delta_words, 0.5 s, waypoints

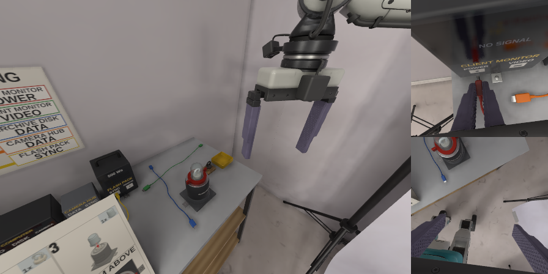R 159 183 255, 0 100 0, 99 0 16, 128. L -869 544 -94, -33 88 33, 70 0 71, 12. Base. Camera 1393, 0 51 86, 100 0 0

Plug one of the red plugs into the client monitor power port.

R right 0 L left 12 away 12 tipaway 0 close 12 B500500500
